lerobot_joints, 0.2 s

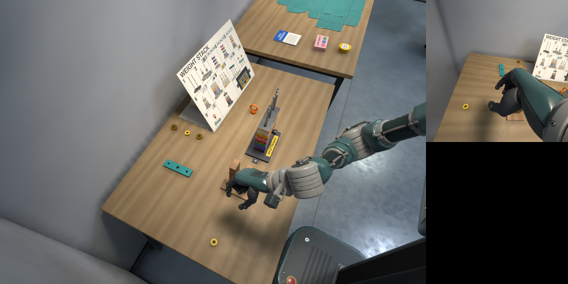R joints 23 10 -61 116 -12 -88 85, 444 131 186, 18 40 -90, 96 -27 8, 20, tips 15 23 124, 15 71 125, 6 44 74, -10 40 66, -21 39 59. Torso joints 765. Base. Camera 338 380 868, 32 -47 -82, -86 -52 -4
{"j1.pos": 23.0, "j2.pos": 9.8, "j3.pos": -60.7, "j4.pos": 116.4, "j5.pos": -11.7, "j6.pos": -88.0, "j7.pos": 85.4, "grip.pos": 20, "thumb_x.pos": 15.3, "thumb_y.pos": 22.6, "thumb_z.pos": 124.2, "index_x.pos": 15.0, "index_y.pos": 70.9, "index_z.pos": 125.5, "middle_x.pos": 6.2, "middle_y.pos": 43.6, "middle_z.pos": 74.0, "ring_x.pos": -10.1, "ring_y.pos": 39.9, "ring_z.pos": 65.8, "little_x.pos": -21.1, "little_y.pos": 38.8, "little_z.pos": 59.4, "t1.pos": 765.4, "forward.pos": 0.0, "left.pos": 0.0, "turn_left.pos": 0.0}

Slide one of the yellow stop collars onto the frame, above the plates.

{"j1.pos": 27.5, "j2.pos": 6.3, "j3.pos": -62.8, "j4.pos": 103.9, "j5.pos": -2.3, "j6.pos": -78.0, "j7.pos": 77.5, "grip.pos": 21, "thumb_x.pos": 15.4, "thumb_y.pos": 22.4, "thumb_z.pos": 124.2, "index_x.pos": 14.9, "index_y.pos": 70.8, "index_z.pos": 125.4, "middle_x.pos": 5.8, "middle_y.pos": 43.9, "middle_z.pos": 73.3, "ring_x.pos": -10.1, "ring_y.pos": 39.9, "ring_z.pos": 65.8, "little_x.pos": -21.3, "little_y.pos": 39.3, "little_z.pos": 59.0, "t1.pos": 765.4, "forward.pos": 0.0, "left.pos": 0.0, "turn_left.pos": 0.0}
